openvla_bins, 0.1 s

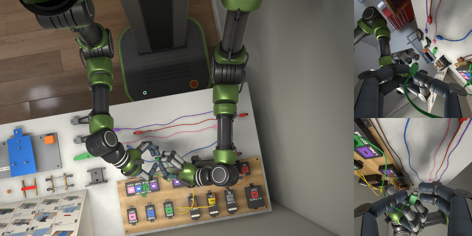R -67 143 1279, 69 -1 72, -9 -99 8, 20, tips 0 -19 129, 12 18 131, -12 19 131. L -66 147 1258, -91 -38 14, -19 71 68, 2, tips 0 9 128, 12 -14 131, -12 -5 129. Base. Camera 1401, 0 -8 -100

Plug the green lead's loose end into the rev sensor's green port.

128 128 128 128 128 128 42 128 128 128 128 128 128 128 128 128 128 128 128 128 128 128 0 128 127 127 128 129 128 128 128 128 128 128 128
